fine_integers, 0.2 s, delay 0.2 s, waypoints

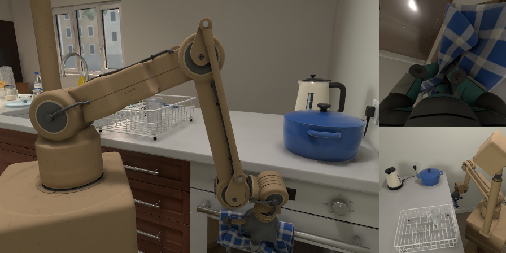R 518 -154 635, 6 30 -95, 72 65 25, 5, tips 0 -16 118, 10 6 120, -11 6 121. Camera 104 -680 1156, 35 90 -25, 93 -36 0
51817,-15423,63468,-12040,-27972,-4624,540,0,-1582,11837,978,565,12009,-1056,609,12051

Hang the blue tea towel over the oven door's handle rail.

51801,-15443,63458,-12048,-27971,-4627,2394,0,-3798,12447,1478,865,12309,-1656,909,12351
